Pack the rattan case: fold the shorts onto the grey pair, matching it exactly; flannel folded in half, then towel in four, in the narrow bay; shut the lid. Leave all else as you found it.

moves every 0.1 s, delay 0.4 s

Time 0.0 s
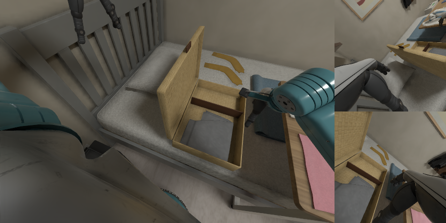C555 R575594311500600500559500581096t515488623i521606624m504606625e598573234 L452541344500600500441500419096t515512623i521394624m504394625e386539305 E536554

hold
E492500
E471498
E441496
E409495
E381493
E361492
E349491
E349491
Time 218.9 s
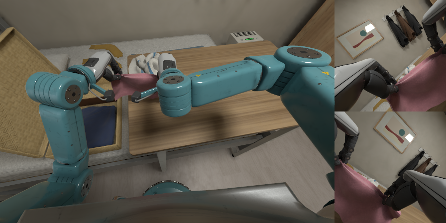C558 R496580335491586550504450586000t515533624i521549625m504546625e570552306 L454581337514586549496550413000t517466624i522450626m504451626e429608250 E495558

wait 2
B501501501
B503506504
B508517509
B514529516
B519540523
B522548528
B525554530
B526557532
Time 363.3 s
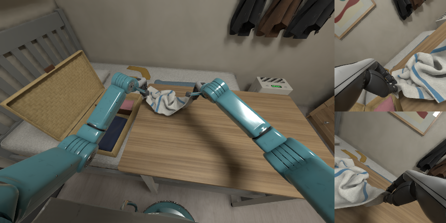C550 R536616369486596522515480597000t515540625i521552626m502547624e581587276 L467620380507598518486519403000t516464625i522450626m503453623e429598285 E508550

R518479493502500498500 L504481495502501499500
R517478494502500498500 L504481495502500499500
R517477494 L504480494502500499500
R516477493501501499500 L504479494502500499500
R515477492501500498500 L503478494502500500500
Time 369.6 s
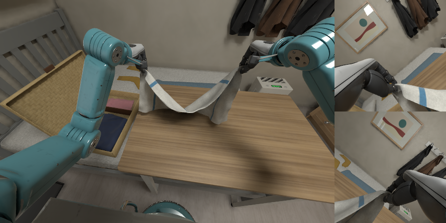C550 R568565351498594535514466593000t515540625i521552626m502547624e609568268 L474573365512594532486534407000t515464625i522450626m503453623e432591293 E508550

hold
hold
hold
hold
hold
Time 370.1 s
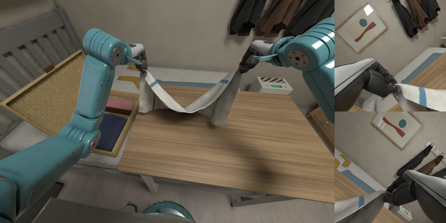C550 R568565351498594535514466593000t515540625i521552626m502547624e609568268 L474573365512594532486534407000t515464625i522450626m503453623e432591293 E508550

hold
hold
hold
hold
hold
hold
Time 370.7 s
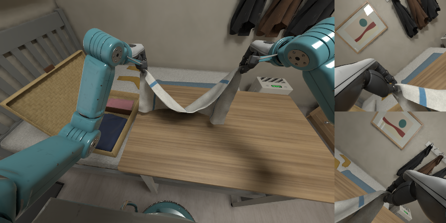C550 R568565351498594535514466593000t515540625i521552626m502547624e609568268 L474573365512594532486534407000t515464625i522450626m503453623e432591293 E508550

hold
hold
hold
hold
hold
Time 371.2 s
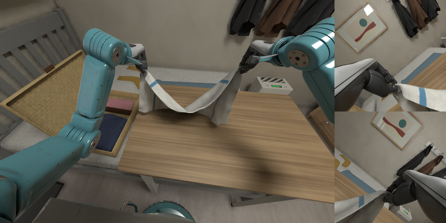C550 R568565351498594535514466593000t515540625i521552626m502547624e609568268 L474573365512594532486534407000t515464625i522450626m503453623e432591293 E508550

hold
hold
hold
hold
hold
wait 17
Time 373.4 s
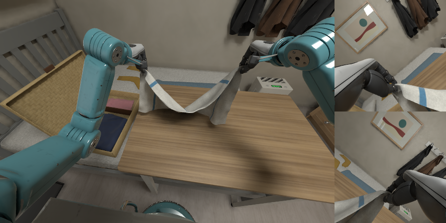C550 R568565351498594535514466593000t515540625i521552626m502547624e609568268 L474573365512594532486534407000t515463625i522450626m503453623e432591293 E508550

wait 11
R502500500
R503500499 L499500500
R505501498 L499500499
R505501497 L498500498
R505500498
R505500498 L498500499
R506501498 L498500499
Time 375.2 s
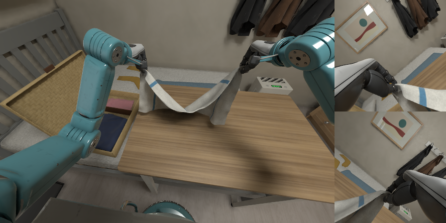C550 R569565350498594534514466593000t515540625i521552626m502547624e610568268 L474573365512594532486534407000t515463625i522450626m503453623e431591293 E508550

R506501497 L498500499
R505501497 L498499498
R505501497499500500500 L498499498499500500500
R505501498
R506500498 L499500499
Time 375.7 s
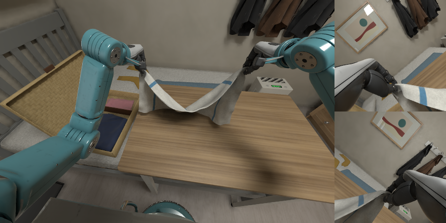C550 R571565349498594535514466593000t515540625i521552626m502547624e612569265 L473573364512594532486534407000t515463625i522450626m503453623e431591292 E508550

R506500497 L499500499
R505500497 L498500498
R505501498 L498500498
R505501498 L498500499
R506501497 L498500499
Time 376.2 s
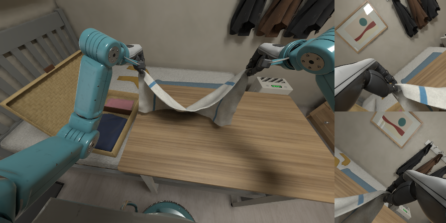C550 R574566348498594534514467593000t515540625i521552626m502547624e613569263 L472573364511594531486533407000t515463625i522450626m503453623e430591292 E508550

R506501497
R505501498 L499500498
R505500498499501500500 L498500499
R506500498 L498500499499500500500
R506500497 L498500499
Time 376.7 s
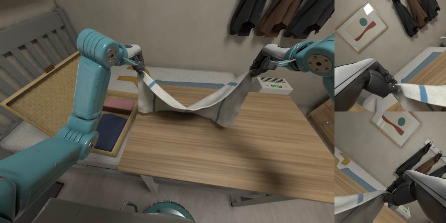C550 R577566347498594534514467593000t515540625i521552626m502547624e615569261 L471573363511594531486533407000t515463625i522450626m503453623e430591292 E508550

R505501497 L499499498
R505501498 L498500498
R506501498 L498500499
R506501497 L498500499
R505501497
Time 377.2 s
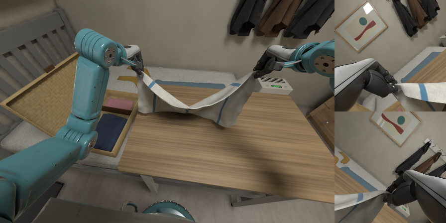C550 R580567345498594533515468593000t515540625i521552626m502547624e617568259 L471573362512594531486532406000t515463625i522450626m503453623e429591292 E508550

R505501498 L498500498
R505501498499499500500
R506501497 L498500499
R506500497 L498500499
R505501498 L498500498499501500500
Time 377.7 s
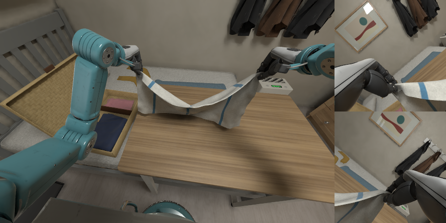C550 R583567344498594533515468593000t515540625i521552626m502547624e619568256 L470573362511594531486532406000t515463625i522450626m503453623e429592291 E508550

R505501498
R506501498 L499500499
R506500497 L498500499
R505500497 L498500498
R505501497 L498499498
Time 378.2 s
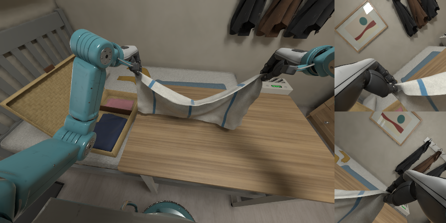C550 R585568343498595532514468594000t515540625i521552626m502547624e620568254 L469573361512595530486532406000t515463625i522450626m503453623e428592291 E508550

R505501498
R505501498 L499500499
R504500498 L499500499
R502500499
hold
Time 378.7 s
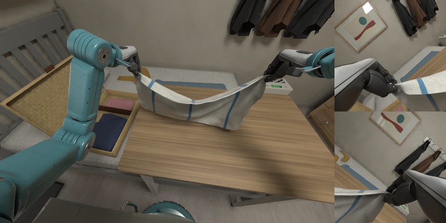C550 R588568341498595532514468594000t515540625i521552626m502547624e622568251 L468573360512595530485531406000t515463625i522450626m503453623e427592291 E508550

hold
hold
hold
hold
hold
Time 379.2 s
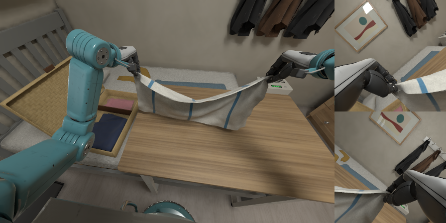C550 R590568341498595532514468594000t515540625i521552626m502547624e623567250 L468573360512595530485531406000t515463625i522450626m503453623e427592291 E508550

hold
hold
hold
hold
hold
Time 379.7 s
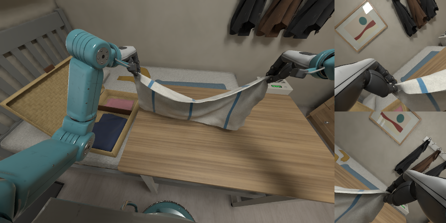C550 R590568341498595532514468594000t515540625i521552626m502547624e623567250 L468573360512595530485531406000t515463625i522450626m503453623e427592291 E508550

hold
hold
hold
hold
hold
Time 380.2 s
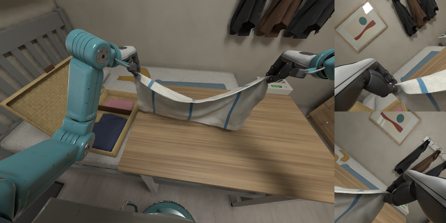C550 R590568341498595532514468594000t515540625i521552626m502547624e623567250 L468573360512595530485531406000t515463625i522450626m503453623e427592291 E508550

hold
hold
hold
hold
hold
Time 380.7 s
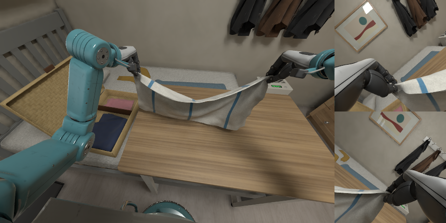C550 R590568341498595532514468594000t515540625i521552626m502547624e623567250 L468573360512595530485531406000t515463625i522450626m503453623e427592291 E508550

hold
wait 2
R502500499499500500500 L499500500
R503500498 L499500499499500500500
R504499498 L499500498
R505500497499500500500 L499499498
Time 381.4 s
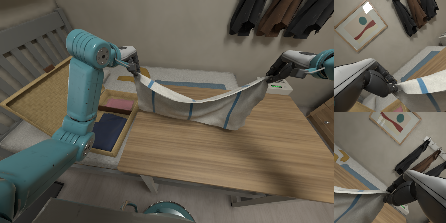C550 R590568341498595532514468594000t515540625i521552626m502547624e623567250 L468573360512595530485531406000t515463625i522450626m503453623e427592291 E508550

R505500497 L499500498499500500500
R505500497 L498500498
R505500497499500500500 L498500498
R505500496 L499500497499499500500
R506500497 L499500497
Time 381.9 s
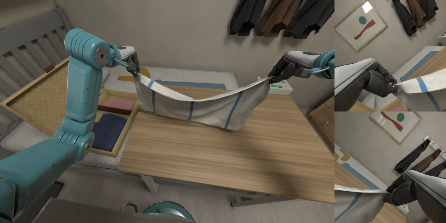C550 R592568340498595531514470594000t515540625i521552626m502547624e623567249 L467573359512595529485530406000t515463625i522450626m503453623e427592291 E508550

R506500497499500500500 L499499498499500501500
R505499497 L498500498
R505499497 L498500498499500500500
R505500497499500500500 L499500498
R505500497 L499499498
